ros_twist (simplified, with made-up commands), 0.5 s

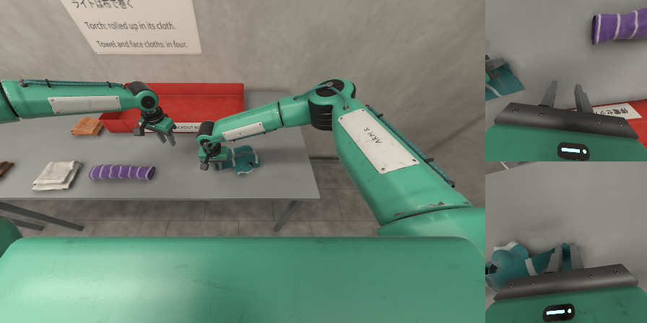R 520 114 14, 0 -2 -100, 0 100 -2, 17. L 582 312 120, 0 0 -100, 34 94 0, 35. Base. Head 0 55. Camera 128 2 626, 57 0 -82, 0 -100 0

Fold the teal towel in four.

right_twist: {linear: {x: -0.001, y: 0.000, z: 0.000}, angular: {x: 0.01, y: 0.01, z: 0.00}}
right_gripper: {position: 0.010}
left_twist: {linear: {x: 0.000, y: 0.000, z: 0.000}, angular: {x: 0.00, y: 0.00, z: 0.00}}
left_gripper: {position: 0.035}
cmd_vel: {linear: {x: 0.000, y: 0.000}, angular: {z: 0.000}}
head: {pan: 0.00, tilt: 0.00}
